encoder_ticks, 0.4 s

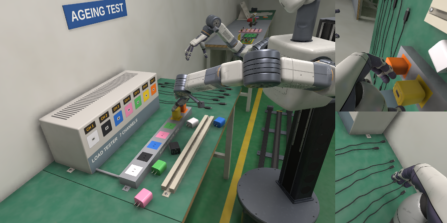R joints -27 68 69 123 84 -98 12, 356 -484 211, 0 0 -100, 100 0 0, 96, tips 15 -12 123, 21 106 124, 4 106 125, -13 107 122, -28 104 102. L joints 109 15 -123 84 -14 35 58, 562 -92 99, 43 -39 -81, 67 74 -1, 49, tips 14 -15 124, 23 -78 125, 6 -79 125, -10 -41 61, -22 -40 55. Torso joints 586. Base. Camera 725 856 608, -10 -87 -49, -99 16 -7
1737,2819,2835,3448,3001,937,2186,96,15,-12,123,21,106,124,4,106,125,-13,107,122,-28,104,102,3293,2218,651,3000,1892,2446,2707,49,14,-15,124,23,-78,125,6,-79,125,-10,-41,61,-22,-40,55,586,0,0,2048

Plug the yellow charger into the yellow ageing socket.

1735,2817,2833,3449,2999,939,2185,96,15,-12,123,21,106,124,4,106,125,-13,107,122,-28,104,102,3312,2174,648,2925,1882,2557,2797,48,15,-15,124,23,-78,125,6,-78,125,-10,-40,65,-21,-39,59,587,0,0,2048
